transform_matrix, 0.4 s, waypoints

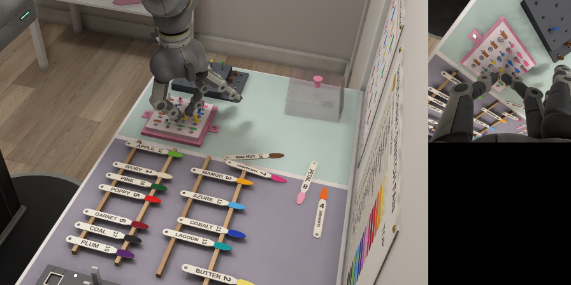R 530 58 54, 6 6 -100, 72 69 8, 6, tips 0 -16 176, 30 115 165, 0 13 178, -30 116 164. Base. Camera 799 -741 739, -18 71 -68, 96 26 3
matrix: -0.693 0.719 0.056 0.530 0.721 0.691 0.056 0.058 0.002 0.079 -0.997 0.054; gripper: 0.006; thumb: 0.000 -0.016 0.176; index: 0.030 0.115 0.165; middle: 0.000 0.013 0.178; ring: -0.030 0.116 0.164
base: 0.000 0.000 0.000

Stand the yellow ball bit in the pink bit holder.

matrix: -0.693 0.719 0.056 0.530 0.721 0.691 0.056 0.058 0.002 0.079 -0.997 0.058; gripper: 0.011; thumb: 0.000 -0.019 0.176; index: 0.030 0.124 0.157; middle: 0.000 0.016 0.178; ring: -0.030 0.124 0.158
